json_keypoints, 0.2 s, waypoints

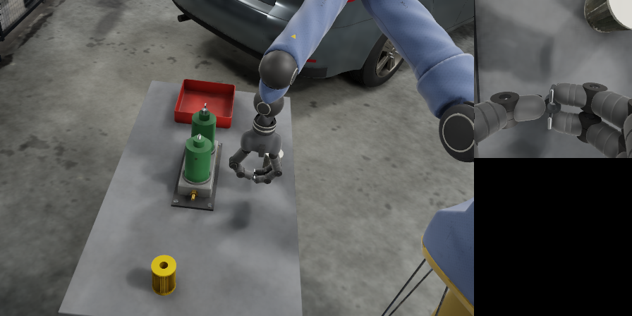R 431 -555 63, 0 0 -100, -91 41 -1, 6, tips 0 -19 159, 15 9 160, -15 9 160. Base. Camera 926 240 928, -36 -67 -65, -91 39 10
{"arm": {"points": [430.0, -554.7, 182.5, 442.4, -560.4, 62.6, 418.7, -549.8, 62.4], "thumb": [0.0, -19.0, 158.9], "index": [15.2, 9.4, 159.6], "middle": [-15.2, 9.4, 159.9]}, "base": [0.0, 0.0, 0.000]}

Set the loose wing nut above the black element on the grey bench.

{"arm": {"points": [426.1, -552.9, 140.2, 436.1, -557.8, 20.3, 418.0, -549.3, 20.1], "thumb": [0.0, -12.9, 155.4], "index": [15.2, 4.2, 156.8], "middle": [-15.2, 5.5, 157.6]}}
